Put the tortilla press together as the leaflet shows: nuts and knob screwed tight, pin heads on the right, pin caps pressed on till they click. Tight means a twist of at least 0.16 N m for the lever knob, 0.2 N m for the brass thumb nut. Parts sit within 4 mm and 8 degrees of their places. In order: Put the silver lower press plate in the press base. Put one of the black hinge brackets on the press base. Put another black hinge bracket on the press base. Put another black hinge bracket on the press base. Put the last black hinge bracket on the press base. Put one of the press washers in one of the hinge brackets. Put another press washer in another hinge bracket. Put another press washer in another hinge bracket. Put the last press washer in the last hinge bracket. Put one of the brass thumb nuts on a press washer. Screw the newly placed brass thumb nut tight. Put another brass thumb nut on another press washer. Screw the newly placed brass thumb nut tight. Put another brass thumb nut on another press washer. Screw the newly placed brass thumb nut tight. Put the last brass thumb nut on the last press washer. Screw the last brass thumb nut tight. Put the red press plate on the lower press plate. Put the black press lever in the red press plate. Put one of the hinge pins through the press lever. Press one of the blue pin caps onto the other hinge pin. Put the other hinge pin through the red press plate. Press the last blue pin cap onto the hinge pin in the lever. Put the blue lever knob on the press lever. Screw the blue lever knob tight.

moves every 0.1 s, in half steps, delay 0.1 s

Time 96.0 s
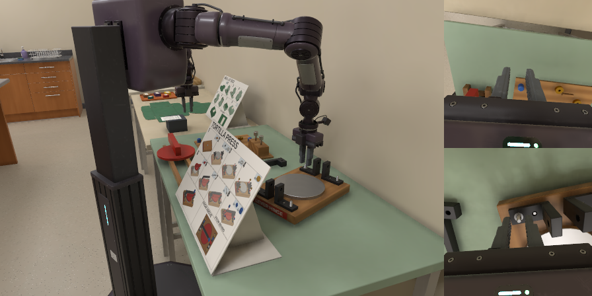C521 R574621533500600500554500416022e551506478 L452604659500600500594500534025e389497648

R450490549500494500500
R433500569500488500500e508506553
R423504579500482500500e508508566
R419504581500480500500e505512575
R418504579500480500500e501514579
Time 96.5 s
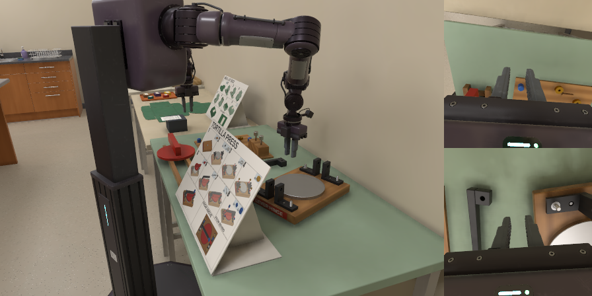C521 R558620550500600500563500422022e552507491 L452604659500600500594500534025e389496648

R418504579500480500500e497514581
R419502581500480500500e492516584
R419502581500480500500e485516591
R419504581500480500500
R419504581500480500500
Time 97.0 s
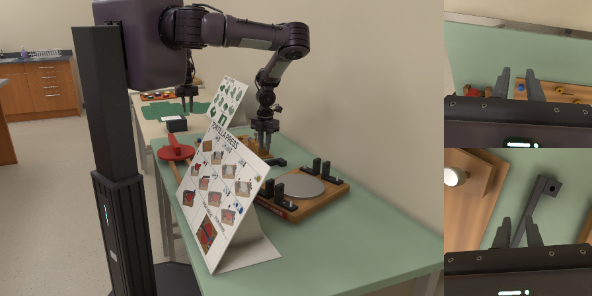C521 R535621572500600500577500436022e549511514 L452604659500600500594500534025e389497648

R419504581500480500500
R420504579501480501500
R420502579501480501500
R420504579500480500500
R420504579501480499500
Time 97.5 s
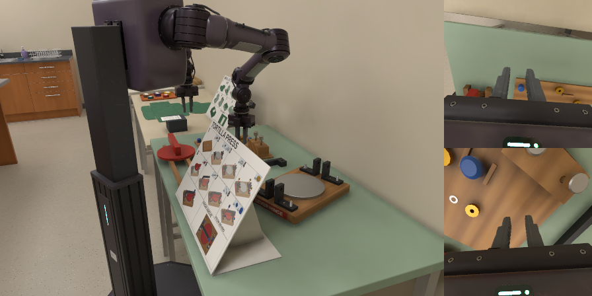C521 R513623594500600499588500452022e535516538 L452604659500600500594500534025e389497648

R424502575503484500500
R433502566501490501500
R450502549500494500500
R468500530
R485498514
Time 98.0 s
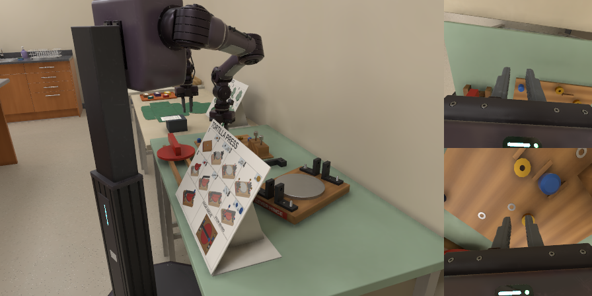C521 R495624612500600499592500462022e519519553 L452604659500600500594500534025e389497648

hold
hold
hold
hold
hold
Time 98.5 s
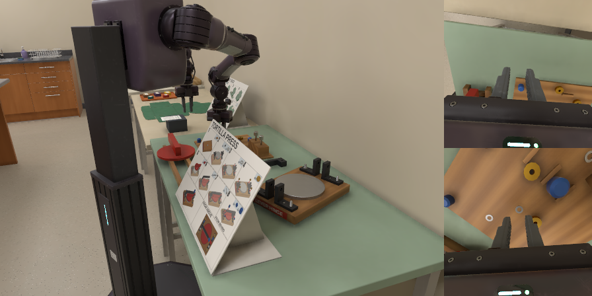C521 R494624614500600500592500462022e518519553 L452604659500600500594500534025e389497648

R500498494
R501498493
hold
hold
hold
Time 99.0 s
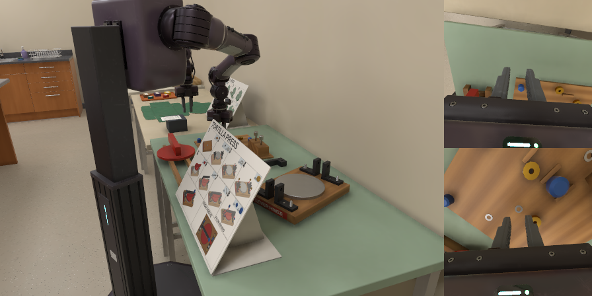C521 R494624613500600500592500462022e519519553 L452604659500600500594500534025e389497648

R500512497
R501526499
R501536499
R503540497
R501538496
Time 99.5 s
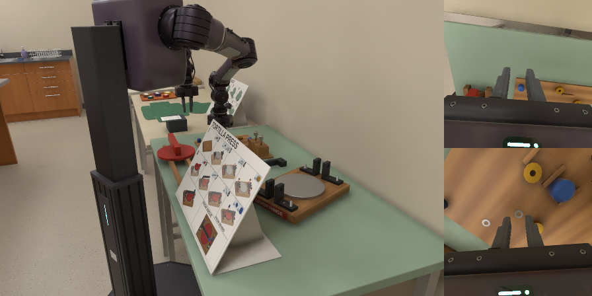C521 R494631613500600499592500462022e515524553 L452604659500600500594500534025e389497648

R498528496
R498518496
R500510497
hold
hold
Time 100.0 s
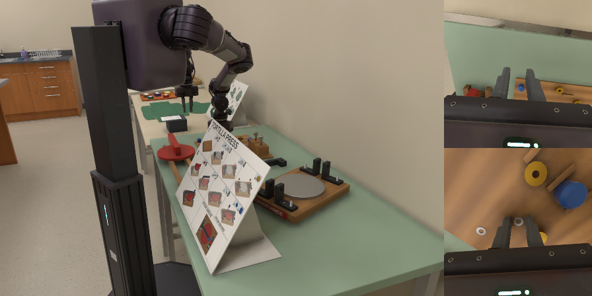C521 R494636613500600500592500462022e513526554 L452604659500600500594500534025e389497648

R501500496501500499495
hold
R501500496500500500500
R501500496500500500495
hold
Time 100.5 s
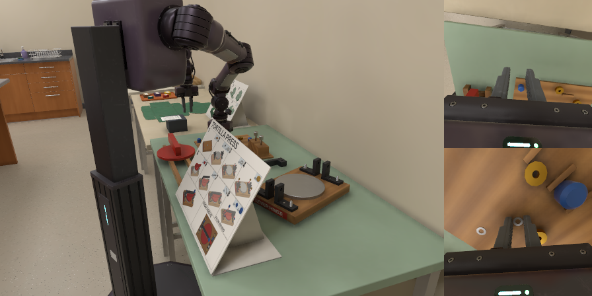C521 R494636613500600500592500462015e513526553 L452604659500600500594500534025e389497648

R501500496500500500495
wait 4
R500500497500500500510
R500498497500500500506
R500500497
R500500497500498500500
R501498496500484500500
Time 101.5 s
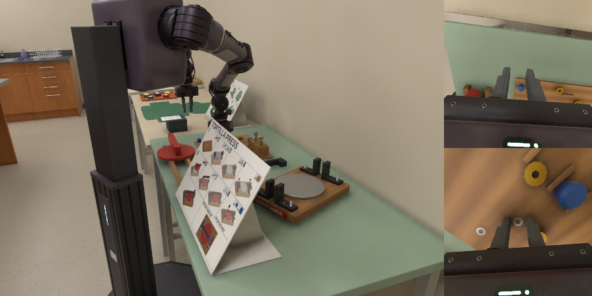C521 R494636613500600500592500462025e513526553 L452604659500600500594500534025e389497648

R501496496500470500500
R498496496500464500500
R497496497500466500500e490486508
R498498496500480500500
R500502497
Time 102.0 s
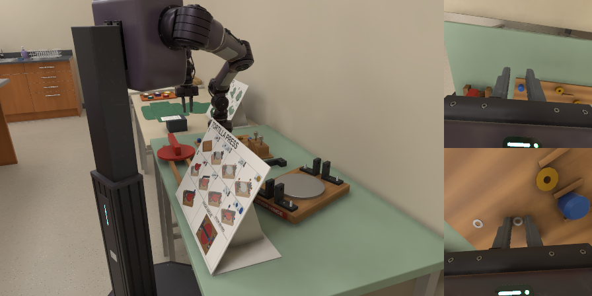C521 R494636613500600500599500488021e512523555 L452604659500600500594500534025e389496648

hold
hold
R500500497501500501495
hold
hold
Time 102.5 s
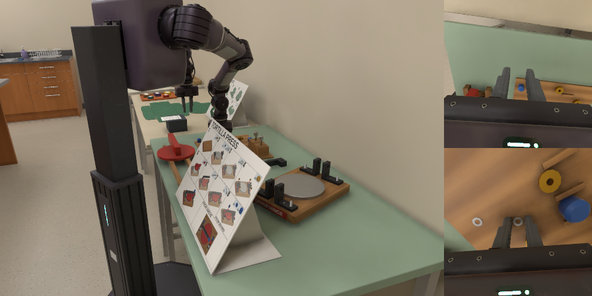C521 R494636613500600500599500489021e512524555 L452604659500600500594500534025e389496648

hold
R500500497500500500500
R498500496500500500495
hold
hold
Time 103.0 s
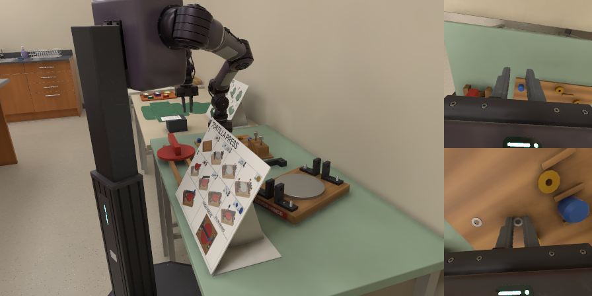C521 R494636613500600500599500489014e512524555 L452604659500600500594500534025e389496648

hold
R498500496500500500495
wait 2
R498484496
R498462496
R503432497
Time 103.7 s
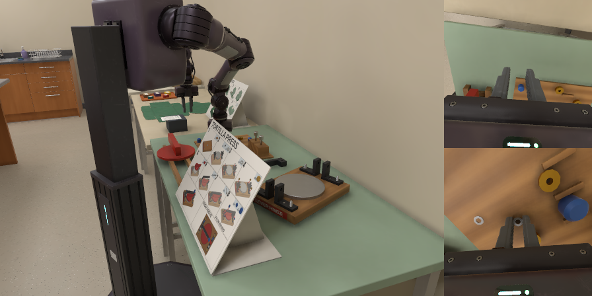C521 R494632613500600500599500489014e514521554 L452604659500600500594500534025e389496648

R503410494500502500500
R507404490500506500500
R515412481499510501500
R536432457499516501500
R559452432499522499500e564464444
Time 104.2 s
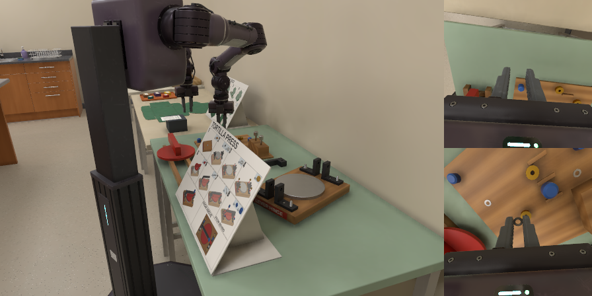C521 R498610609500600500598500481014e527508548 L452604659500600500594500534025e389496648

R572474417500526500500
R578490411499528501500
R576498410499528501500
R576498413500528500500
R576500413499528499500
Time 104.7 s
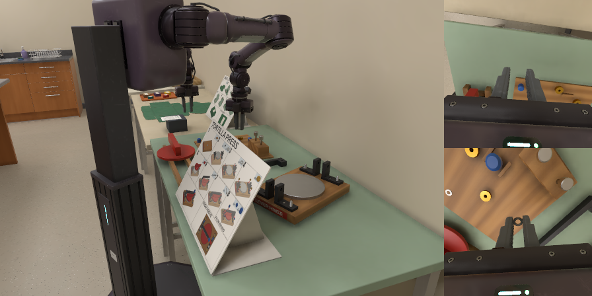C521 R517606589500600500591500459014e543504530 L452604659500600500594500534025e389496648

R576500413499528499500
R578498411500528500500
R578498411500528500500e518488411
R576500413500528500500
R576500413500528500500
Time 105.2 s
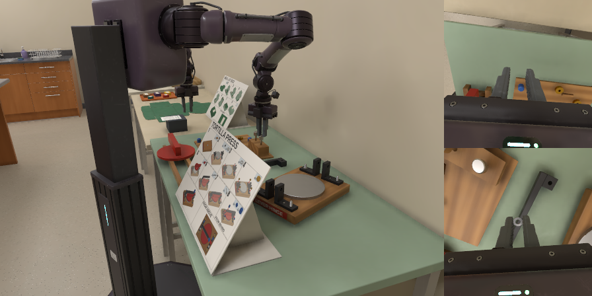C521 R539606566500600500577500436014e552502504 L452604659500600500594500534025e389496648

R576500413500528500500
R576498413500528500500
R576498413499528499500
R576500413499528499500
R576500413500528500500
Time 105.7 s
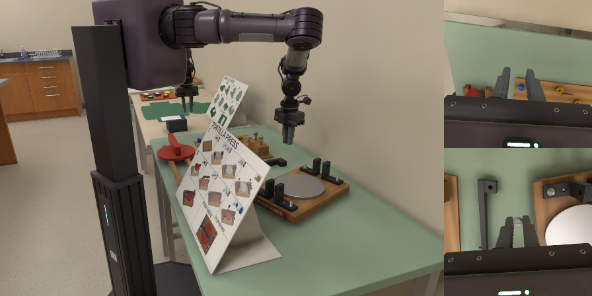C521 R563606540500600500555500416014e551501476 L452604659500600500594500534025e389496648

R576498413500528500500
R576498413500528500500e488494462
R575500414499528499500
R574502416499526499500
R571510419500522500500
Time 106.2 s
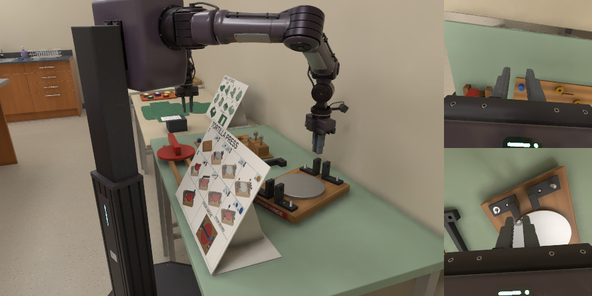C521 R583607519500600500533500406014e547500466 L452604659500600500594500534025e389497648

R556532435501516499500
R539552454500510497500
R521550476499504499500
R507538493
R499520499
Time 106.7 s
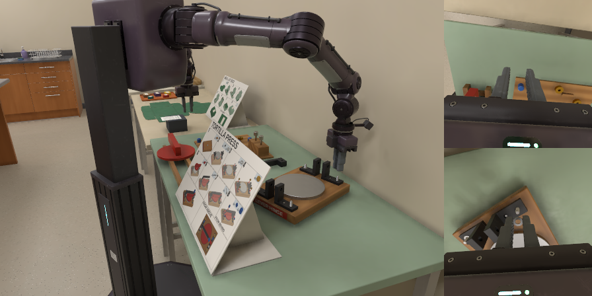C521 R596618506500600500522500403014e548505468 L453604659500600500594500534025e389497648

hold
hold
hold
hold
hold
R496498502
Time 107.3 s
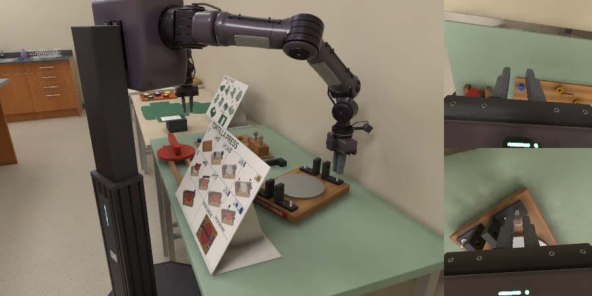C521 R596619506500600500522500403014e548505468 L452604659500600500594500534025e389497648

R494498503
hold
hold
hold
R499500499
R501504499
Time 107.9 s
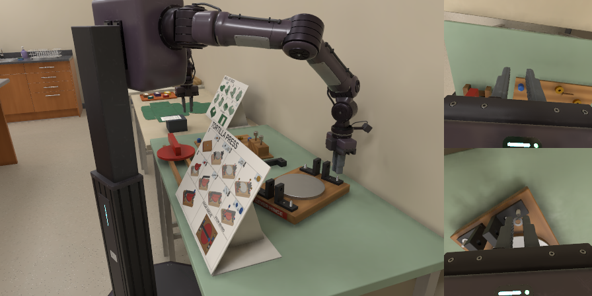C521 R595619506500600500522500403014e548505468 L452604659500600500594500534025e389497648

R503506500
R501508501
R500508500
R499508499
R499508499
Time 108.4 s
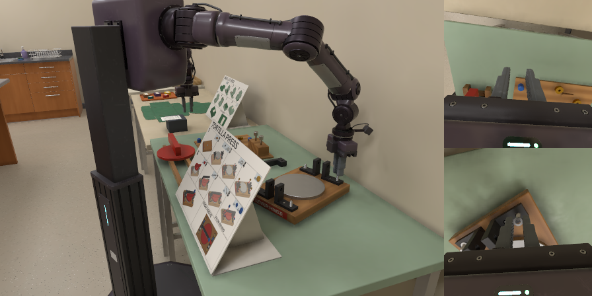C521 R596621506500600500522500403014e548507470 L452604659500600500594500534025e389497648

R499508499
R497508500
R497510500
R497510500
R497508500
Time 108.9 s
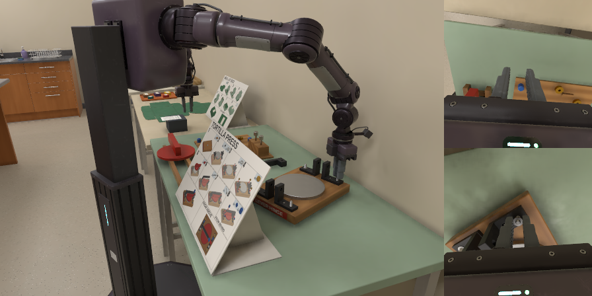C521 R596624506500600500522500403014e549508471 L452604659500600500594500534025e389497648

R499508499
R499508499
R497506500
hold
hold
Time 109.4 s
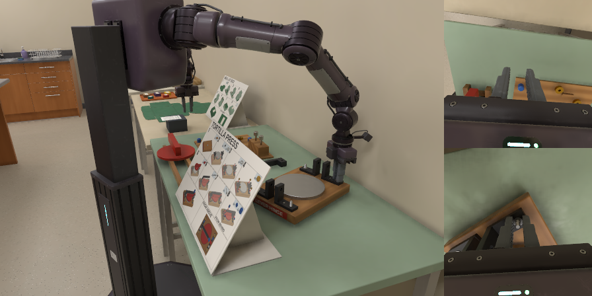C521 R596627506500600500522500403014e549510472 L452604659500600500594500534025e389497648

R497498500501500499510
R497498500500500500508
hold
R499498499500500500500
hold
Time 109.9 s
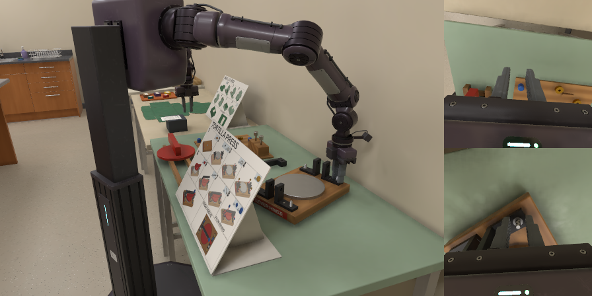C521 R597627506500600500522500403024e549510473 L452604659500600500594500534025e389497648

hold
hold
hold
R496480499 L505504486
R496458499e499478489 L513512471500502500500
R497434500500496500500e498468482 L526522448500506500500
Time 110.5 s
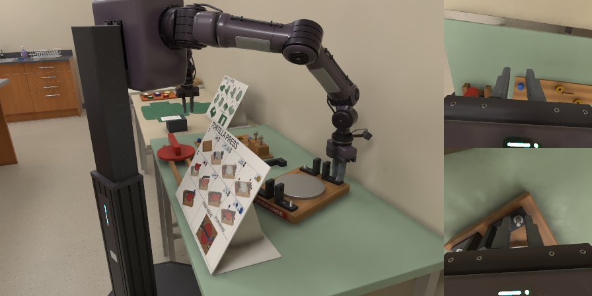C521 R596623506500600500522500403022e549507470 L454605656499600500594501534025e391497648

R495418506500490500500e496468478 L537530429500510500500
R477424528500486500500e498472485 L545536417501512499500
R460440553500482500500e501478499 L549540413501514499500
R449460575499480501500e510484522 L549542410500516500500
R443476584499480501500e515494535 L549540413499516499500
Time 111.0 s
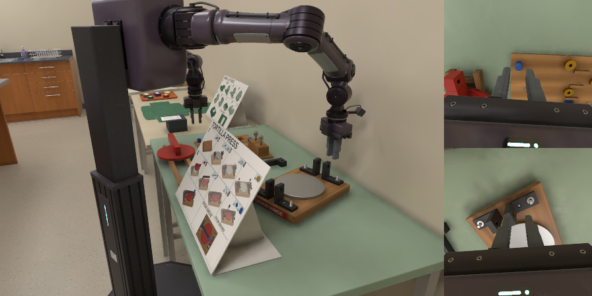C521 R591606514501600500534500406022e547501465 L466614636499600501597500523025e403502648

R455486567500486500500e513498530 L545538417499514499500
R470492543500494500500 L539532424500512500500
R483496519 L528522442
L518514462
R496496499 L508508483
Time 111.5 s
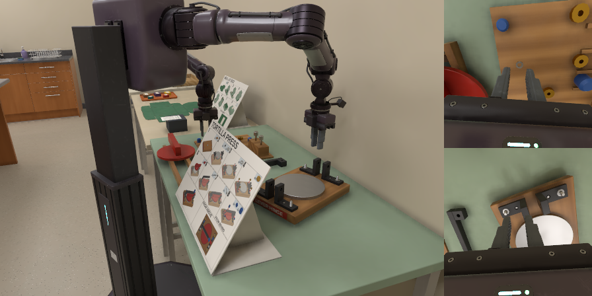C521 R582604527500600500542500409022e549499471 L478623617499600500599501514025e423511643

L501502496500502497500
hold
L496498502
hold
hold
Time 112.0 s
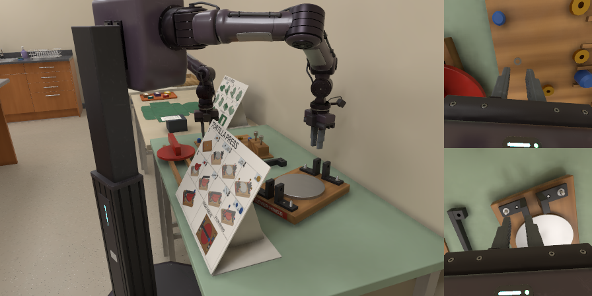C521 R582604527500600500542500409022e549499470 L478624616500600500599500513025e423511643

hold
L499498499
hold
hold
hold
L496512502
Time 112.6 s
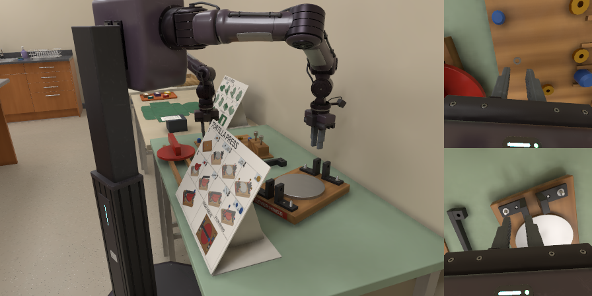C521 R582604527500600500542500409022e549499470 L478624616500600500599500513025e424511643

L494526503499498501500
L494538503
L496540504
L496538502
L496530499
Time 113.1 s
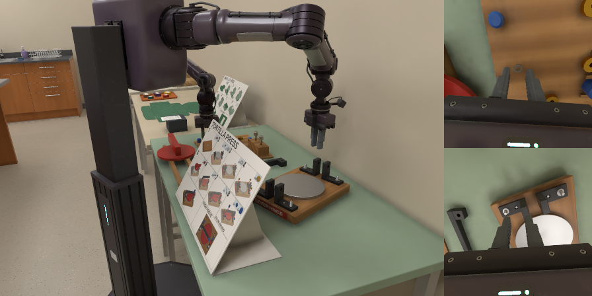C521 R582604527500600500542500409022e549499470 L478633617499600500599501514025e425517641

L496520499
L497510500
L497504500
hold
L497500500501500499495
